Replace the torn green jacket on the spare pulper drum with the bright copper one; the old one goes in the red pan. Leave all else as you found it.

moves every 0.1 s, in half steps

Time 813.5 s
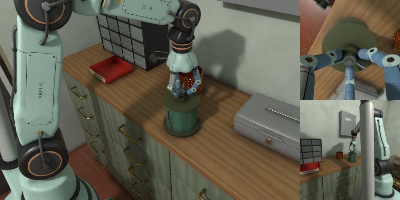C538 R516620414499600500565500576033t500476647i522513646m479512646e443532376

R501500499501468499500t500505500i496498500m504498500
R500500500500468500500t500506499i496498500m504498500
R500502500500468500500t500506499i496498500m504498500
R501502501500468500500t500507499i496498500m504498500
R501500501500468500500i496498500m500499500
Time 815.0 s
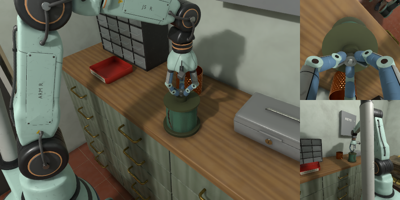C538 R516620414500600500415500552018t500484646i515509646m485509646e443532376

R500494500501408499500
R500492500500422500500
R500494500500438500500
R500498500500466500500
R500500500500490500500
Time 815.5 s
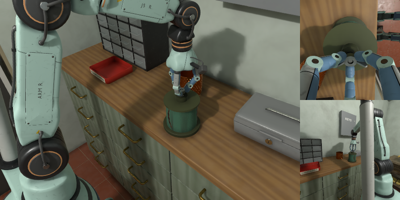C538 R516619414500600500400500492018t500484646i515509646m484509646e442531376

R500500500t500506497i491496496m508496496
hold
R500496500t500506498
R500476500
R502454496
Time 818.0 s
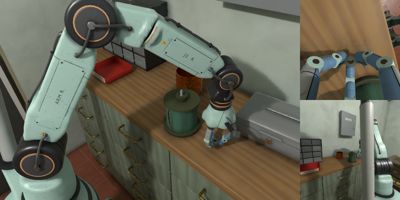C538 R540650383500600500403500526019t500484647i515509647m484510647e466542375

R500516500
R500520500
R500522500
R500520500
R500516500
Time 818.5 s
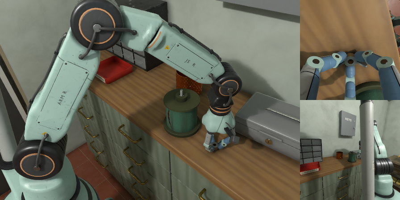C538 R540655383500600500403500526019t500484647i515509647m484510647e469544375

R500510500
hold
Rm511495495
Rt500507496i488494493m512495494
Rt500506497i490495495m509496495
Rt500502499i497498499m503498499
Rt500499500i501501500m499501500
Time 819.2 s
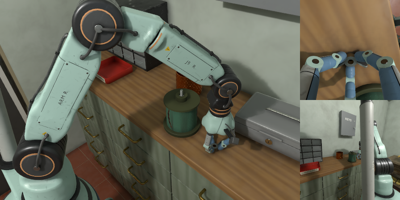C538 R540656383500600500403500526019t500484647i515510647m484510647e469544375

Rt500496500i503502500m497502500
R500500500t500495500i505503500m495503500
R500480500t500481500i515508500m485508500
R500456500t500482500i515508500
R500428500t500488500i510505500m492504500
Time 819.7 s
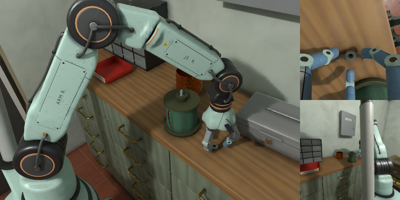C538 R540650383500600500403500526051t500466647i528517647m471517647e467542375

R500412500t500497500i503501500
R500404500t500501500
R500404500
R497404503
R493406510
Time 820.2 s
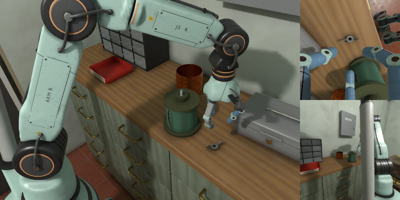C538 R540623384500600500403500526052t500466647i529517647m470517647e457537373

R481412524
R469424540
R456452558
R446478571
R440490576
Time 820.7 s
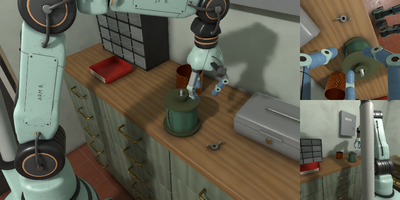C538 R529609398500600500403501526052t500466647i529517647m470517647e447533374

R440498573
R443512571
R450522564
R468532542
R487534518
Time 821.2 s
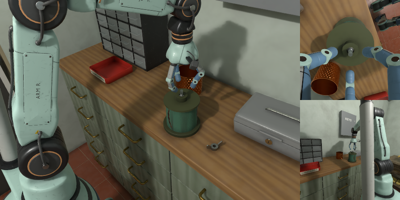C538 R516614414500600500403500526052t500466647i529517647m470517647e441531375

R498522504
hold
hold
hold
R500526500t500505500i495497500m505497500
R500550500
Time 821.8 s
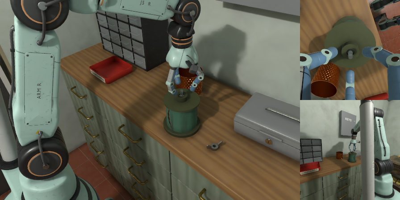C538 R516618414500600500403500526050t500467647i529516647m471517647e442531376

R500548500t500505500
R500532500t500505500i495497500m505497500
R500514500t500505500i495497500m505497500
R500504500t500505500m505497500
Rt500501500i499499500m501499500
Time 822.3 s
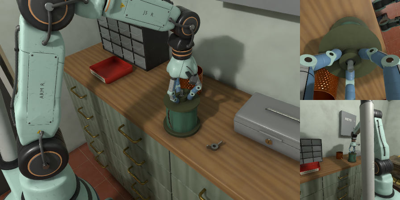C538 R516625414500600500403500526036t500474647i523513647m477513647e444532377

Rt500510496i486492494m513492494
Rt500520490i475485485m525486485
Rt500521490i474485484m526485484
Rt500518492i476486487m523487487
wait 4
R500496500
R500478500
R500458500t500519491i475486486m524485486
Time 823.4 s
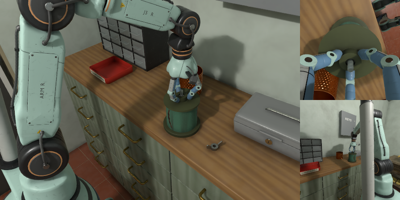C538 R516624414500600500403500526033t500476646i521512646m479513646e443532377

R500440500t500522489i472484482m527483483
R500426500t500524488i469483480m529482481
R497420503t500525487i468482478m531481479
R488428511
R469454535i469482479
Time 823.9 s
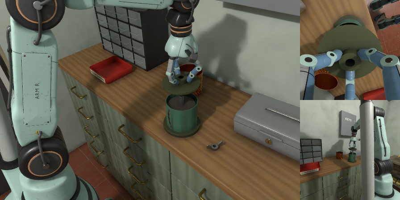C538 R515606415500600500403500526032t500476646i521512646m479512646e439530375

R449482560
R437502573
R433514578
R430520577
R433524575
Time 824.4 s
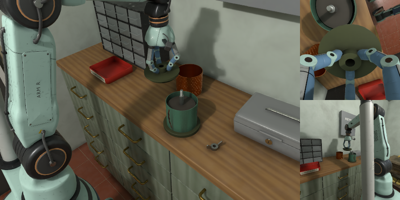C538 R499608434501600500403501526032t500476646i521512646m479512646e436530376

R442542566
R455566554
R474586530499500501500
R490598512
R499602501
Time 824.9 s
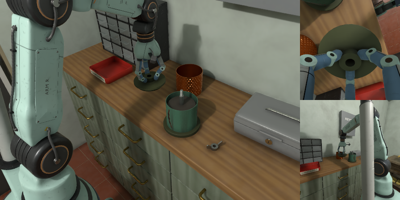C538 R489628447500600499403500526032t500476646i521512646m479513646e440532383

R499598499
R499582499
R501562499
R501544499
R500530497
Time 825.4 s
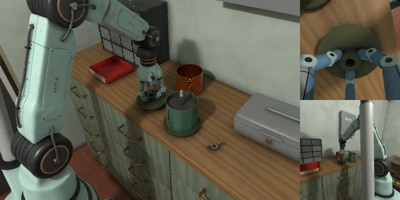C538 R489649447500600499403500525032t500476646i521512646m479513646e446537390

R499514499
hold
hold
R500502500t500519491i475487486m524484486
R500496500t500507497i491495496m509494496
R500474500t500499500i501500500m499500500
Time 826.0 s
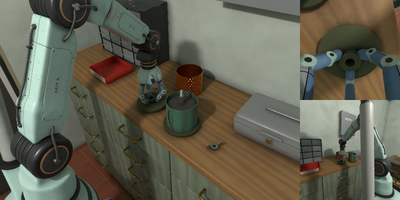C538 R489651446500600499403500526034t500475646i521512647m478513647e446537391

R500446500t500497500i503501500m498502500
R499416499t500495500i504502500m496502500
R499400499t500483500i515509500m486508500
R501396499t500473500i524514500m476513500
R507398493t500465500i531518500m469518500
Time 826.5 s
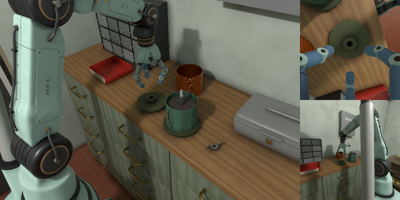C538 R489626446500600500403500526072t500454646i538521647m462522647e440532383

R523408472t500469500i529517500m471516500
R541424453
R555452436t500491500
R566480424500500500500t500497500
R570494420
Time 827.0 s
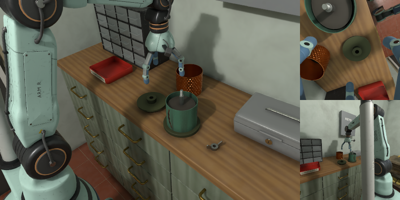C538 R502612430500600500403500526126t500428647i562535647m439535647e437530376

R571500418
R566518424
R557536435
R533546463
R513544485
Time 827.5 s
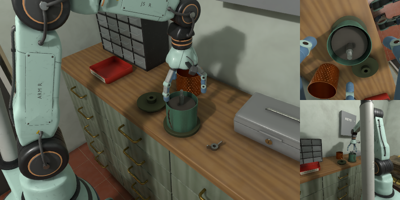C538 R516619414500600500403500526127t500428647i562535647m438535647e442531376

R503528497
hold
hold
hold
R499524501t500508500i496498500m504498500
R499548501
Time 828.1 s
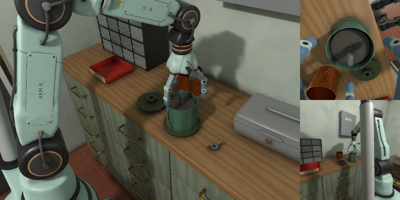C538 R516623414500600500403500526125t500430647i561535647m439535647e443532377

R500560500
R500558500t500502500i496498500m504498500
R500542500i496498500m504498500
R500524500m504498500
R500512500t500501500i496498500m504498500
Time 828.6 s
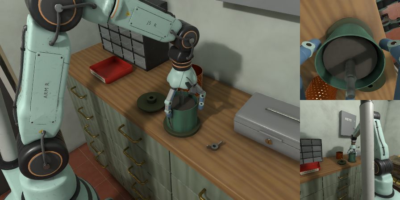C538 R516636414500600500403500526112t500436647i556532647m445532647e447534379

Rt500503500i496498500m504498500
Ri496498500m504498500
Rt500503500i501500500m500500499
Rt500499500i499500500m501499500
Rt500504500i493496500m507496500
Rt500508500i487492500m514492500
R500496500t500512500i484490500m517490500
R500478500m516491500
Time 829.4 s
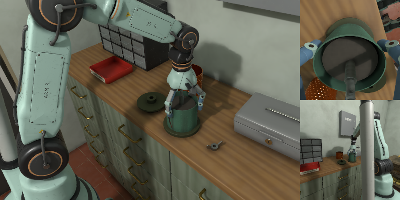C538 R516636414500600500403500526104t500439647i552529647m449529646e447534379

R500460500i484492500
R500446500i484493500m515492500
R500436500
R500424500
R500416500
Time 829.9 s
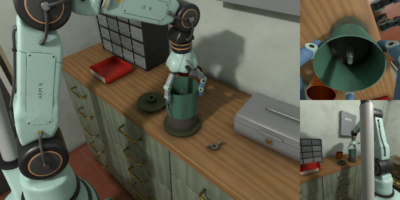C538 R516618414500600500403500526104t500439647i552530647m448529646e442532376

R500412500
R499414501
R491416511
R482424525
R463446549
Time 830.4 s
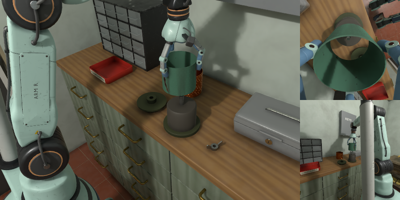C538 R513596418500600499403501526104t500439647i552530647m448529646e438530374

R447472569
R437494582
R436510583
R437518582
R439522580
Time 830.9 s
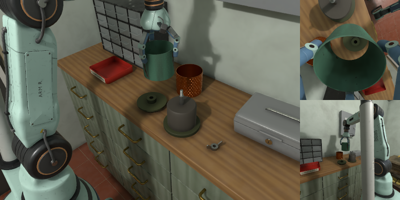C538 R496597440501600499403501526104t500439647i552530647m448529646e437530377

R437524582
R437524582
R437522579
R439522580
R437522582
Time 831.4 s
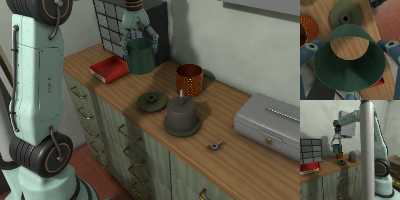C538 R479603463501600499403501526104t500439647i552530647m448529646e438533385

R439522580
R439522580
R440522579
R439522580
R439522580
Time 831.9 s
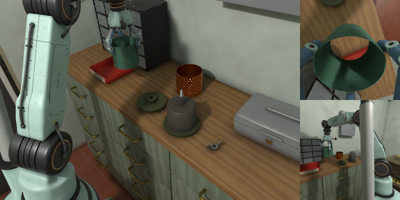C538 R462609485500600499403500526104t500439647i552530647m448529646e438539400

R439522580
R439522580
R437524582
R440524579
R441528575
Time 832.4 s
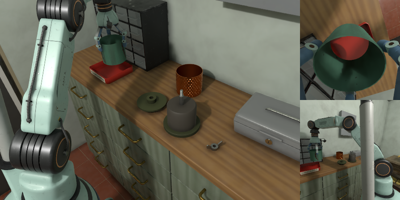C538 R445616507500600500403500526104t500439647i552530647m448529646e434551419

R444534569
R460536551500500500500
R477532531
R490516512
hold
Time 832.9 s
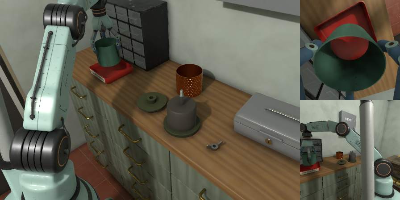C538 R437624517500600499403500526104t500439647i552530647m448529646e430562431

hold
hold
R501522499
R500546500
R500556500
R500552500
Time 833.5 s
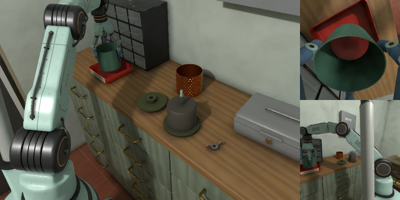C538 R437632517500600500403500526104t500439647i552530647m448529646e431562431

R500542500
R499532499
R499518499
R500504500
hold
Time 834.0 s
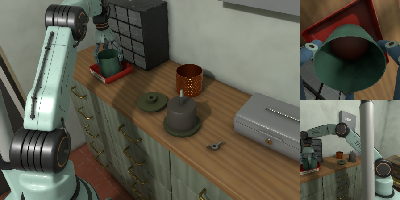C538 R437639517500600500403500526104t500439647i552530647m448529646e431563431

hold
Rt500505500i492496500m508496500
Rt500501500i500500501m500500501
R500500500500498500500t500498500i502501500m498501500
R500496500t500496500i503502500m497502500
R500476500501500499500t500490500i509505500m491505500
R500452500t500490500i509506500m490506500
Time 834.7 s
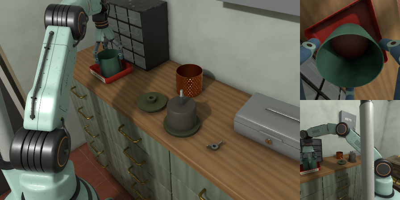C538 R437635517501600501403500525118t500432647i558533647m442533647e431562431

R503432497501502499500t500494500i506504500m493504500
R510428490
R535444473501500499500
R562466455m501500500
R578484445501500499500
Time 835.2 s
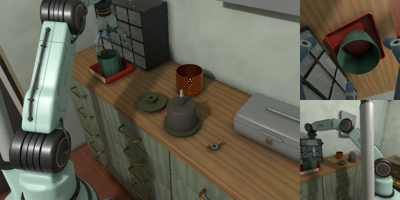C538 R447621510502600502403501526127t500428647i562536647m438536647e433555424

R582496441
R585500441500500497500
R585500444
R586500446501500499500
R589500446503500497500
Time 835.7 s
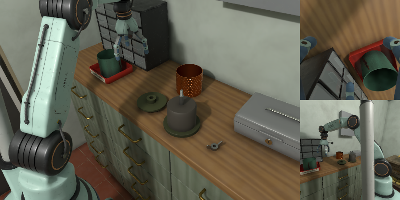C538 R471621494503600504403502526127t500428647i562536647m438536647e441546411

R589500449
R589500451500500497500
R590500456500500497500
R592500457500500497500
R594500457
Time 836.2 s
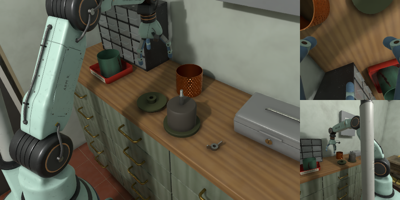C538 R496621481505600505403503526127t500428647i562536647m438536647e448545404

R594500457501500499500
R593500461503500497500
R593500464
R593502464
R587506467
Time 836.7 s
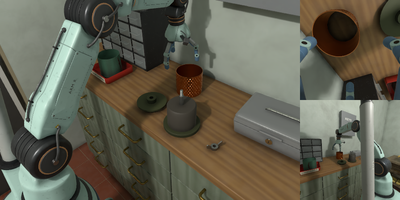C538 R522621470505600506403504526127t500428647i562536647m438536647e458549403

R566512476
R543514484
R520510492
hold
hold
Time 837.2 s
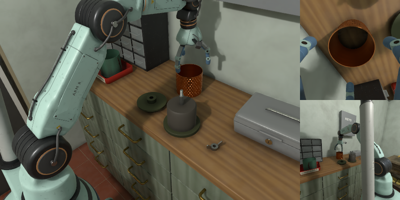C538 R530623467506600506403504526127t500428647i562536647m438536647e464552403

hold
R500526503t500505500i497498500m504498500
R501554501
R501564501i497498500m504498500
R500560500t500503500i497498500m504498500
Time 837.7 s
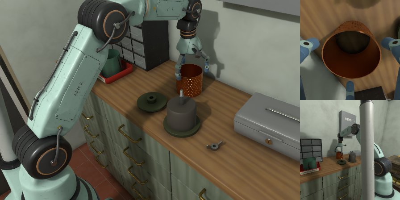C538 R530634468506600505403504526119t500433646i559534647m442534647e465554404

R500544500i497498500m504497500
R500528500t500502500i497498500m504497500
R500512500t500502500i497498500m504497500
Rt500503500i496498500m504498500
Rt500503500m504498500
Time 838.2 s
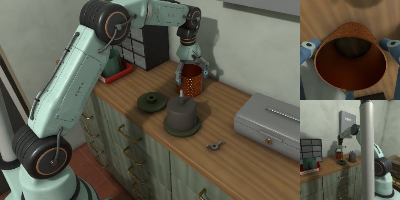C538 R530640468506600506403504526109t500437646i555532647m447530647e466555405

Rt500503500i501500500m504498500
R500500500t500503500i501501500m500501500
Rt500504500
Rt500501500i496498500m504498500
R500496500t500505501i490494501m511493501
R500476500t500509501i484491501m517489500
R499452499t500511500i484492500
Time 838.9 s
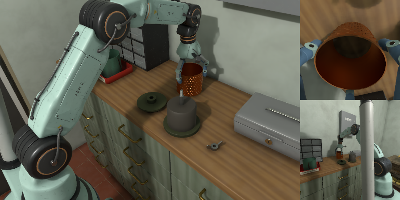C538 R530636468506600506403504526105t500439647i554530647m449529647e465555405

R497432491t500512500
R496418484i485493500
R494416473t500511500m516491499
R488420459
R485428440500500500500
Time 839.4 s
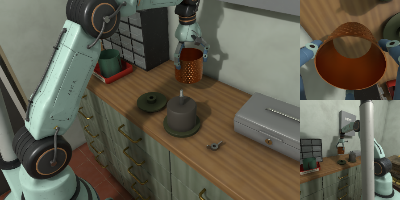C538 R528615460506600506403504526104t500440647i554531647m449529647e461548399

R483432427
R481436422
R479440420
R479440417
R479446417
